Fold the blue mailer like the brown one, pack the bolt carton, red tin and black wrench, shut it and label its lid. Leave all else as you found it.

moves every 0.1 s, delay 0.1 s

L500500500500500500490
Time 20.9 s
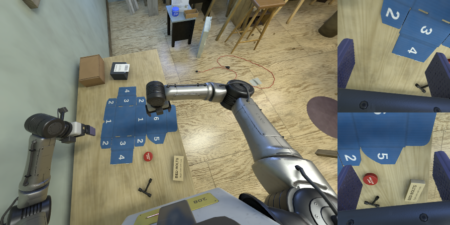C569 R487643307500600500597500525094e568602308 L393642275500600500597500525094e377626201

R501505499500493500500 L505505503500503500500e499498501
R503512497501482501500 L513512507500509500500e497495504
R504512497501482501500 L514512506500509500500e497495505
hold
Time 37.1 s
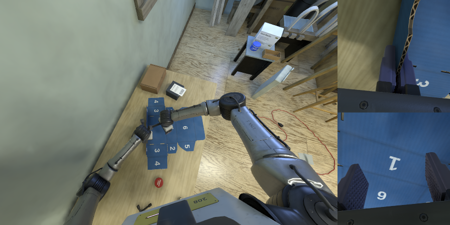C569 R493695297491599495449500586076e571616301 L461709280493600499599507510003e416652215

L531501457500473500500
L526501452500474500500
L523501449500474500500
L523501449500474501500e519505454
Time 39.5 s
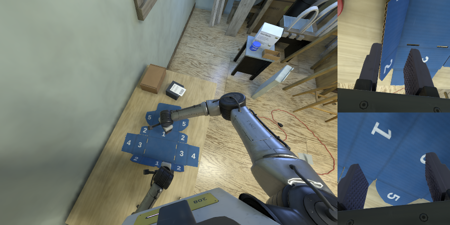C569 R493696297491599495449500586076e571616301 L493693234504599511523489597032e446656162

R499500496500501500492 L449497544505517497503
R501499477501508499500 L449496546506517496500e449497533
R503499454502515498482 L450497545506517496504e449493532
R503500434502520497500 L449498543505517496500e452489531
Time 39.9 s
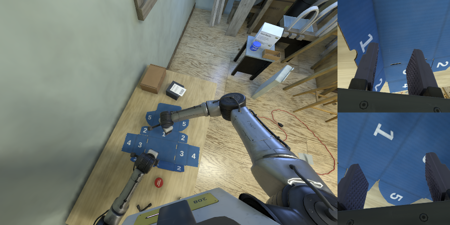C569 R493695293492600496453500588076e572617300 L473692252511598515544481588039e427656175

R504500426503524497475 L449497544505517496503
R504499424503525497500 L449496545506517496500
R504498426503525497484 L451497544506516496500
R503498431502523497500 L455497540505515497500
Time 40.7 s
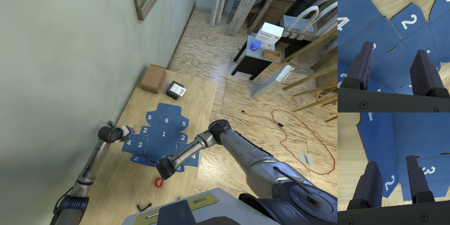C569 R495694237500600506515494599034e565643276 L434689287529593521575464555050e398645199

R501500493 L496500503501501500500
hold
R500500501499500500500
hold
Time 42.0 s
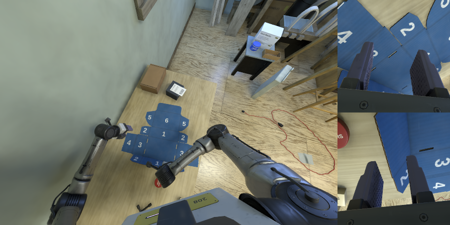C569 R496694232501600507520493598034e564645272 L431689290531593521577463552050e397644201

R498523502511499498500
R500526505517500497490
R502527509519500496500
R503524513517500497475e486503493
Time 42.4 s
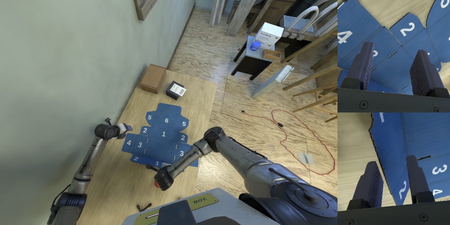C569 R495703233504597522519477595034e560648269 L431689290531593521577463552050e397644201

R502514510511500498500
L500500501
R500500501
R500500500499500500491
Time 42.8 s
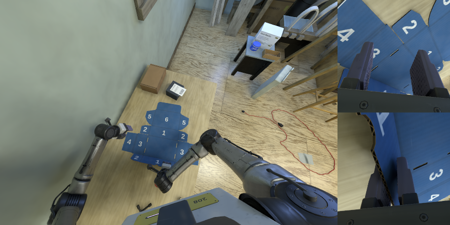C569 R496710237508592538518461590008e556649267 L431689290531593521577463552050e397644201

hold
R500503497497500501500
R500503498495500501500
R501503499492500502500
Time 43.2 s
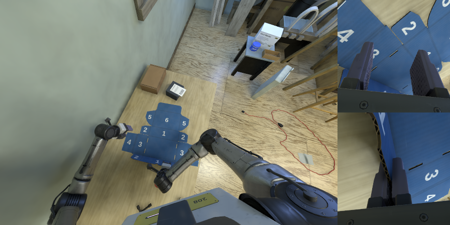C569 R496709237508592539518460590002e556648267 L431689290531593521577462552050e397644201

R501503501487500503500
R502503502482500503500
R502503504478500504500
R502504504477500505500 L500501499
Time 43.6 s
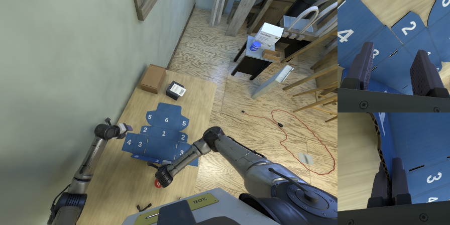C569 R496708239505597524519475595002e561647270 L431689290531593521577462552050e397644201

R502504504479500504500 L500505499
R503505503484499503500e515492510 L500510499
R509505503491494502500e512491511 L499512498
R517505505496487501500 L499513498
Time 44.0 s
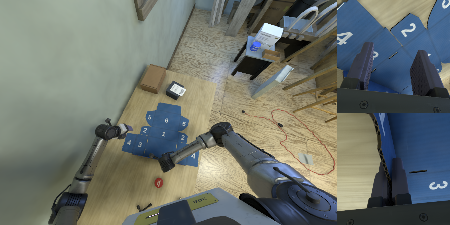C569 R497708241499600496520504598002e569643276 L431691290531593521577462552050e397644201

R527505510499481500500 L501516499
R533505517500476500500 L502519501
R534505522501474500500 L501519501
R532505525501473500500 L500519500
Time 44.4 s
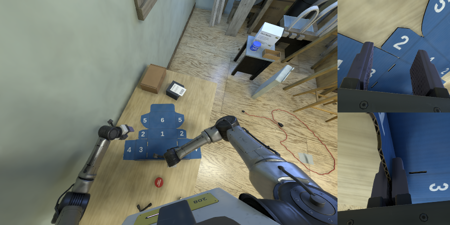C569 R506708245501600492494508600002e575637282 L431698290531593521577463552050e399646201

R530505527500474500500 L500515500
R527505529500475500500e513474520 L500511500
R521505526500479501500 L500509501
R514505520500485501500 L500508500
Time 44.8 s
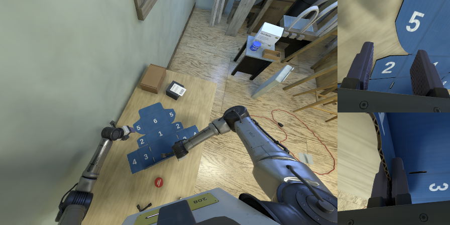C569 R517708256504600493457507590002e582626291 L431705290531593521577462552050e402647201

R508505510500491501500 L500505499
hold
hold
hold
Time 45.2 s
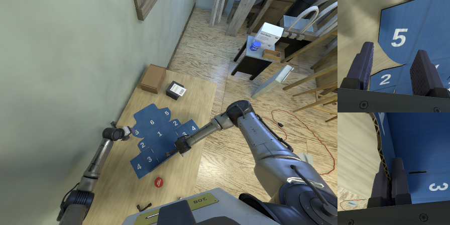C569 R521708261504600494444507583002e583622294 L431707290531593521577463552050e402647202

R501505501
hold
R501505501 L500499501
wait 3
R502496498504500507500 L500505501501500498500
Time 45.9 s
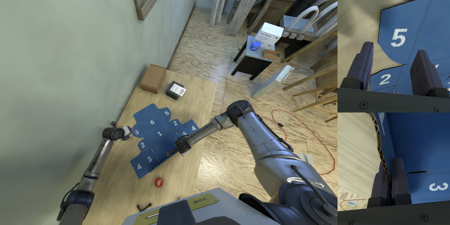C569 R521708261504600494444507583002e583622294 L431707290531593521577463552050e402647202

R502488495509501514500 L500509501502501496500
R503482492511501517500 L502512501505501492500
R502482493511501515500 L503511501509500488500
R501489496507501509500 L507507504513500480500
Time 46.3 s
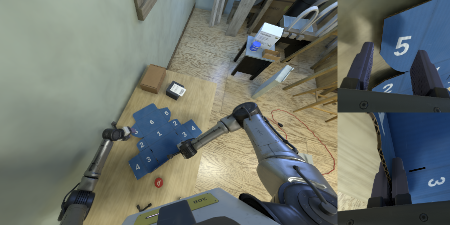C569 R522704259489599506445489583002e592622291 L431710291537590524575456550050e403648201

L512501508517500474484
R499500501500500501500 L513498511519499473500
L513498510518499475464
L511500507513500483500
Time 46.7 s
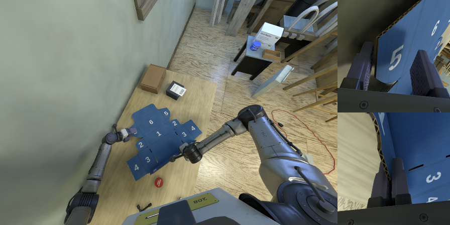C569 R522701258481597513447479582002e597623289 L435712294564564542553423536047e409651198

R500501500499499500500 L507501504506500491462
R499506501497498497500 L502500502502500497500
R498511502495498493500
R498514503493498490500 L498500500
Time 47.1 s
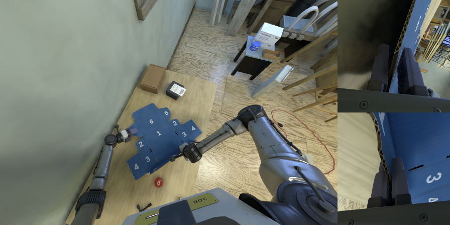C569 R522702259482598511447481583002e596623289 L439712296573547549539412526011e414654200

R499515504492499488500 L497502499
R500514504491499487500
R501511504491500488500
R502507503494500492500
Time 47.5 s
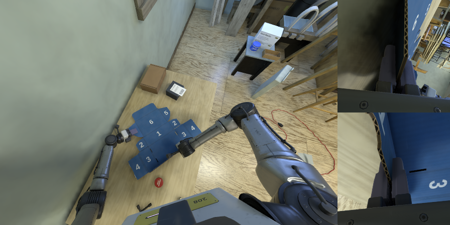C569 R521707260497600499444499583002e587623293 L439712295573546550538411526002e415654200

hold
hold
R504506501497500497500 L499488497507501502500
R503506502493500494500 L501477494515502505500
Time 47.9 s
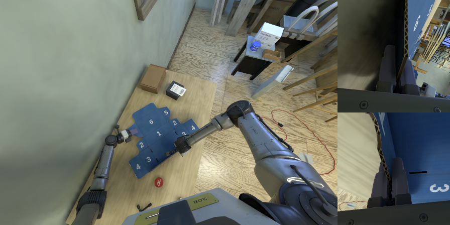C569 R520708261503600494444506583002e584622294 L439712295573546550538411526002e415654200

R503507503492500493500e489497505 L504469489522503507500
R503506503493501494500e490497504 L508464485527504508500
R504506502496501497500e496499502 L514463478531506509500
L519464472533508510500
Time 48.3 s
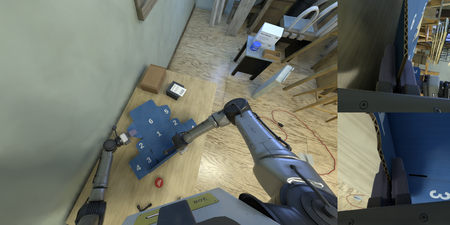C569 R520708262511598484444519581002e579621296 L440700292570535563547412498002e417655187

R504505499504502504500 L523469466533510511500
R504505498511503508500 L527474462532512512500
R505505496518504513500 L532481458532514514500
R506506494522504516500 L533485455533515517500
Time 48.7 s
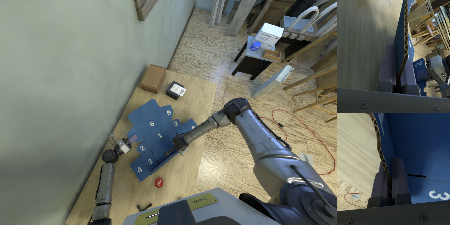C569 R521708261509599489442514580002e581621296 L447686280570513570558433454002e427655170

R506507494523504517500 L533491454534515519500
R505508495522504517500 L532498454533515521500
R504509495521504515500 L530505456531514521500
R503509496519504514500e514518476 L527510459529513521500
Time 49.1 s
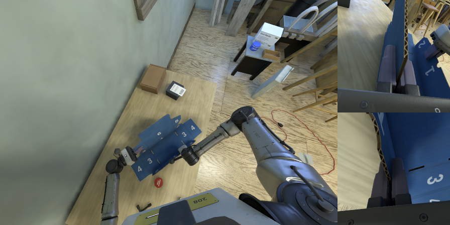C569 R523708258484596522444473578002e592627287 L459681262580500560559485421002e436654159

R502508498514504510500 L524515462526511520500
R500507500508504506500 L520519467523508517500
R499506502504504503500 L514519474518505513500
L507515483512503508500
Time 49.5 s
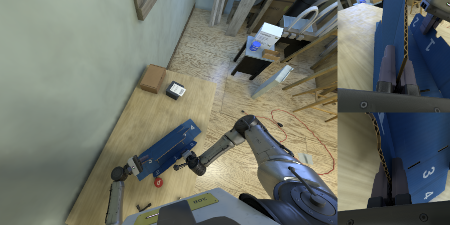C569 R525709255470586542450448569002e596632280 L470686247587504549545535418002e442651151

R498504504498503499500 L496501499499500498500
R498504505495503497500 L485488515485498488500
R497503506491503494500 L476482528477498482500
R496503508487503491500 L472483535474497481514
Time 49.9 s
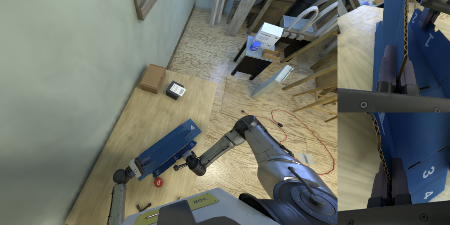C569 R524709255471587541449450570002e596632280 L470686247586503551546537419002e443651150

R496503509485504490500 L470488539472496481500
R496503508485504490500 L471494540471496481526
R498504506489503493500 L473500537473498484500
R499505504494502497500 L475505533476500486500
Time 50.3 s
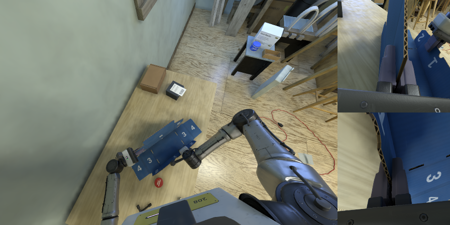C569 R523708257485596522444473579002e592628287 L459681263583498555555490417004e435655162

R500505502497501499500 L475508524480500488500
L473508513485500491500
L467507498489500494492
L464505489493500496500
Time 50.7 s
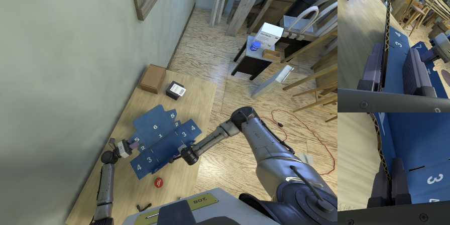C569 R522708258489598518444479580002e590627288 L448683274583500555550457425028e426656173

L476502490497500498500
L492501496499500499500
hold
hold
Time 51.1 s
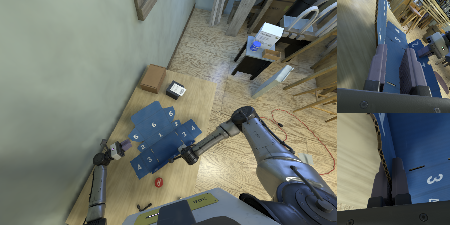C569 R522708258489598518445479581002e590627288 L438685271583500555548450428020e421654173

hold
hold
L499505498489495498496e497496490
L498510496478490496493e496493481
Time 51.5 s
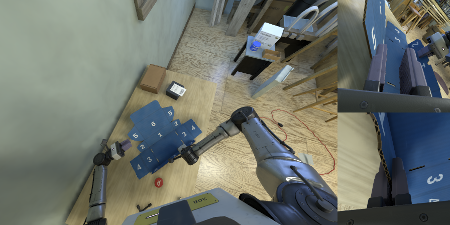C569 R522708258489598518445479581002e590627288 L438685271583500555548450428020e421654173

R501505501499501501500 L497512494473487496500e495492477
L497513494472487496491e492491479
L497513494472487495500e488489482
L497513493472486495500
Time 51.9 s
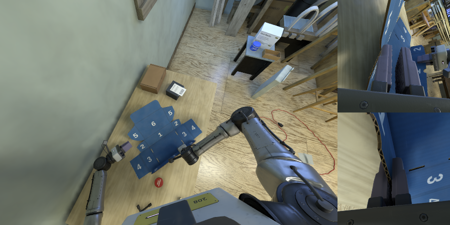C569 R522708258489598518445479581002e590627288 L437690269573518565554426460009e419651164

L497513493471486495500
L497514492471487495497
L497514493471487495500
L499517493472487495495
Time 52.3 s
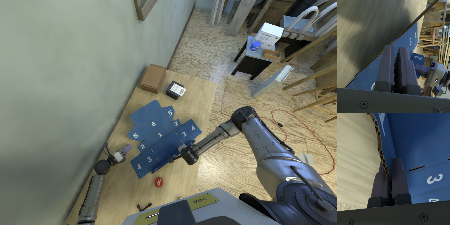C569 R522708258489598518445479581002e590627288 L435696266562542566552415506003e411646159

L502526496477489496500
L505534499483492497500
L507534502491496498500
L509528505
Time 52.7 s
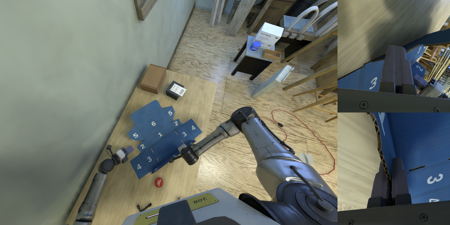C569 R522708258489598518445479581002e590627288 L436707264555560558543420542000e407645163

L516518512
L525507514
L524493498
L522483477e507495473
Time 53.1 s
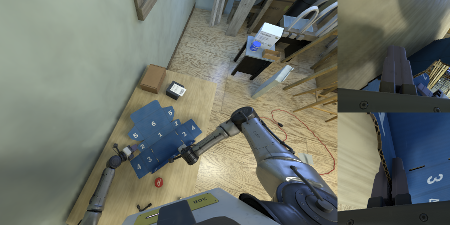C569 R523708259489598518445479581002e590627288 L443715268555561557542421544000e413650168

L532481469499500500500
L539482475
L543488493
L543495508
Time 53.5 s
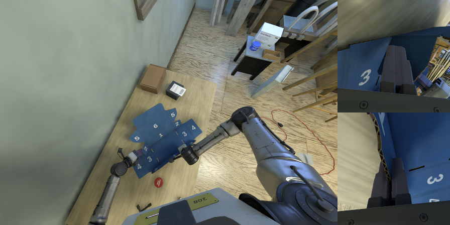C569 R523708259489598518445479581002e591626288 L453708259554562557543421545000e419648157

L536501517
L524507518
L515510517
L508509513
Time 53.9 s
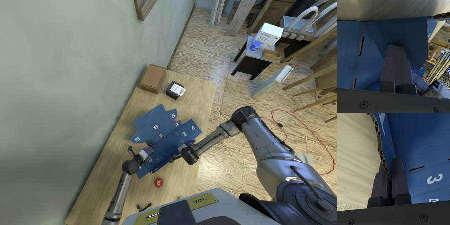C569 R523708259489598518445479581002e590626288 L471707264554562557542421545000e431653161

L489500495
L471491473
R499505499 L462488456500501500500
L468489448500503500500e465469459
